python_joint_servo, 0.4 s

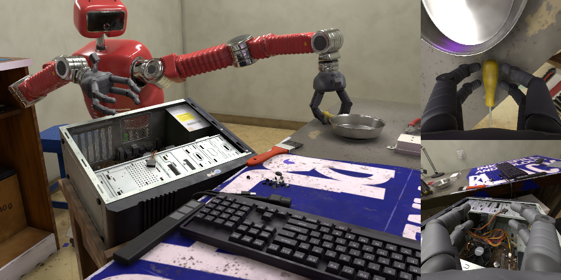R joints 108 -18 -66 67 67 -39 103, 584 411 867, 22 93 -31, 96 -27 -13, 70, tips 18 -43 146, 18 43 147, -18 43 147, -18 -43 147. L joints 52 109 -41 35 -74 90 -132, 215 918 767, -1 13 -99, 38 -92 -12, 35, tips 18 26 147, 18 -26 146, -18 -26 146, -18 24 146. Torso joints 99. Camera 1417 1043 1104, -86 -39 -33, -41 91 -2
right.servo_j([1.877, -0.314, -1.151, 1.172, 1.173, -0.688, 1.801])
right.gripper.move(0.070)
right.move_thumb(0.018, -0.043, 0.146)
right.move_index(0.018, 0.043, 0.147)
right.move_middle(-0.018, 0.043, 0.147)
right.move_ring(-0.018, -0.043, 0.147)
left.servo_j([0.906, 1.900, -0.720, 0.615, -1.288, 1.572, -2.305])
left.gripper.move(0.035)
left.move_thumb(0.018, 0.026, 0.147)
left.move_index(0.018, -0.026, 0.146)
left.move_middle(-0.018, -0.026, 0.146)
left.move_ring(-0.018, 0.024, 0.146)
torso.move(0.099)

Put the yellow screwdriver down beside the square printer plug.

right.servo_j([1.877, -0.314, -1.151, 1.174, 1.172, -0.688, 1.802])
right.gripper.move(0.071)
right.move_thumb(0.018, -0.044, 0.147)
left.servo_j([0.860, 1.909, -0.662, 0.585, -1.283, 1.594, -2.320])
left.gripper.move(0.036)
left.move_index(0.018, -0.026, 0.147)
left.move_middle(-0.018, -0.027, 0.146)
left.move_ring(-0.018, 0.033, 0.148)
